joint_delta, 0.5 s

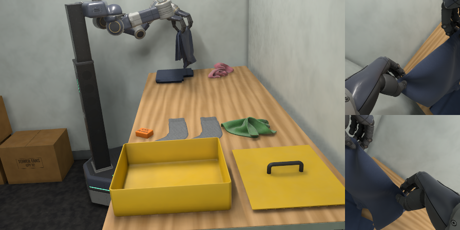R joints 23 103 -85 98 55 -97 93, 549 -90 343, 19 -7 -98, 91 -36 20, 3, tips 22 42 122, 21 62 126, 3 59 125, -12 55 122, -28 56 109. L joints 9 72 -25 58 53 -81 -26, 673 61 345, 14 -16 -98, -65 73 -21, 3, tips 14 -42 122, 21 -61 126, 4 -59 125, -13 -56 122, -28 -56 109. Torso joints 627. Base. Camera -363 -2117 639, 34 86 -38, 91 -40 -8

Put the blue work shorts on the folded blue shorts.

R552478499462482624376497t497516493i499485495m501494497r500500500l500500500 L496491483516430532591497t504482492i499516494m500507497r500501500l500500500 B500500500
